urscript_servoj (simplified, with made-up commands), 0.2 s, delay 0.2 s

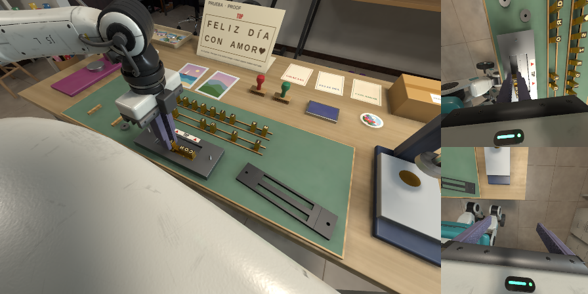R joints 169 70 -125 118 -49 115 -131, 270 -336 1039, 0 0 -100, 0 -100 0, 128. L joints 113 84 -106 138 -83 93 -29, 293 318 818, 0 0 -100, 99 12 0, 13. Torso joints 219. Base. Head 35 53. Camera 131 43 1180, 49 35 -80, 58 -82 0
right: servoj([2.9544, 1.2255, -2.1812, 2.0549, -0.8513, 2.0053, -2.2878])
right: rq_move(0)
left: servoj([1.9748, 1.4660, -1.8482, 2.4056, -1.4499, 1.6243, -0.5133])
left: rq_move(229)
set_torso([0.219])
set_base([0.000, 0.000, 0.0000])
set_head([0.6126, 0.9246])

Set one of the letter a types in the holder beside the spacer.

left: servoj([1.9554, 1.4570, -1.8580, 2.4030, -1.4710, 1.6029, -0.5083])
left: rq_move(239)
